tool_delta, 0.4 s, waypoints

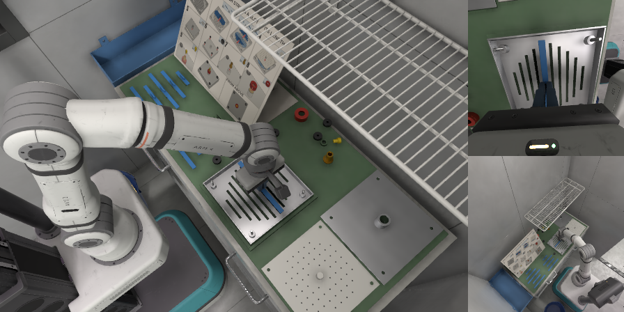R 0 806 322, 0 100 1, -80 0 -60, 3. Base. Camera 868, -8 89 45, 100 9 0

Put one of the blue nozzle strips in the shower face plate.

R500500510500500500498 B500500500
